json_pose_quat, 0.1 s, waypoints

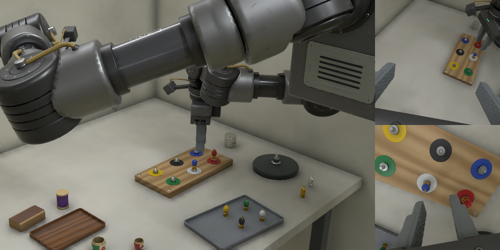R 521 -94 91, 0 0 -100, 58 -82 0, 33. L 590 198 278, 28 -74 -61, -96 -26 -11, 110. Base. Camera -351 988 771, 59 -69 -42, -75 -66 3
{"right": {"position": [0.521, -0.094, 0.091], "rotation": [0.002, 0.953, 0.304, 0.000], "gripper": 0.033}, "left": {"position": [0.590, 0.198, 0.278], "rotation": [0.225, 0.699, -0.563, 0.380], "gripper": 0.110}, "base": [0.000, 0.000, 0.000]}

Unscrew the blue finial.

{"right": {"position": [0.521, -0.073, 0.076], "rotation": [-0.001, 0.944, 0.330, 0.000]}}
